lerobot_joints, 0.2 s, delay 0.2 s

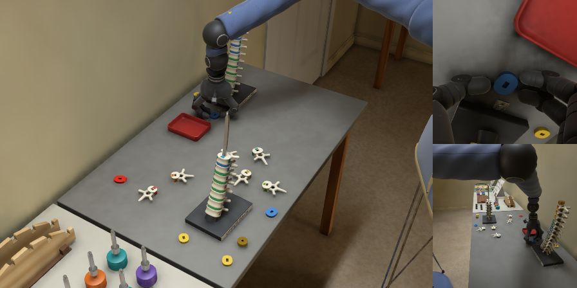R joints 97 56 -119 91 -70 -5 127, 774 -544 4, 3 -14 -99, 100 -4 4, 38, tips 0 -31 159, 15 29 160, -15 30 160. Torso joints 621. Base. Camera 597 1093 1183, 8 -78 -62, -99 -11 0
{"j1.pos": 96.8, "j2.pos": 55.6, "j3.pos": -118.8, "j4.pos": 90.8, "j5.pos": -69.8, "j6.pos": -4.7, "j7.pos": 127.4, "grip.pos": 25, "thumb_x.pos": 0.0, "thumb_y.pos": -31.1, "thumb_z.pos": 158.6, "index_x.pos": 15.2, "index_y.pos": 29.3, "index_z.pos": 159.6, "middle_x.pos": -15.2, "middle_y.pos": 30.0, "middle_z.pos": 159.7, "t1.pos": 621.3, "forward.pos": 0.0, "left.pos": 0.0, "turn_left.pos": 0.0}

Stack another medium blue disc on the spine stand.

{"j1.pos": 96.8, "j2.pos": 55.6, "j3.pos": -118.8, "j4.pos": 90.8, "j5.pos": -69.7, "j6.pos": -4.7, "j7.pos": 127.4, "grip.pos": 14, "thumb_x.pos": 0.0, "thumb_y.pos": -19.1, "thumb_z.pos": 158.6, "index_x.pos": 15.2, "index_y.pos": 17.4, "index_z.pos": 159.6, "middle_x.pos": -15.2, "middle_y.pos": 18.0, "middle_z.pos": 159.7, "t1.pos": 621.1, "forward.pos": 0.0, "left.pos": 0.0, "turn_left.pos": 0.0}
